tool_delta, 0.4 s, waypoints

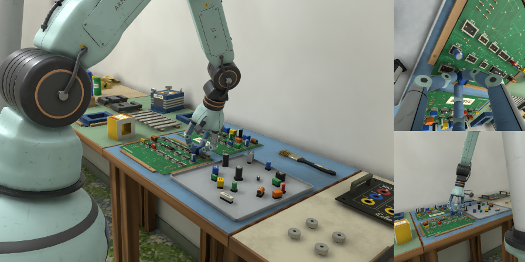R 20 378 984, -22 94 26, -61 -34 72, 15, tips 0 -14 144, 15 5 145, -16 7 146. Base. Camera 411, 1 31 95, 100 -3 0

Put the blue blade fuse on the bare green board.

R500501496500500500485t500500500i493499498m507499497
